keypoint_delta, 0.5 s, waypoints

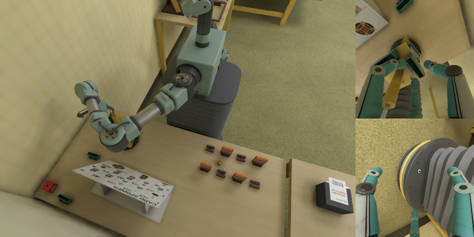R 305 1413 1030, -4 87 -49, -67 -39 -63, 142, tips 0 -82 147, 71 41 147, -71 41 147. L -409 860 548, 1 100 1, -93 1 38, 45, tips 0 30 147, 26 -15 146, -27 -15 146. Base. Camera 1820, -1 85 53, 100 1 0

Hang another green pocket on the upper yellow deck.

R500500500m500500500 L408502444518499530480500468t500500500i500500500m500500500
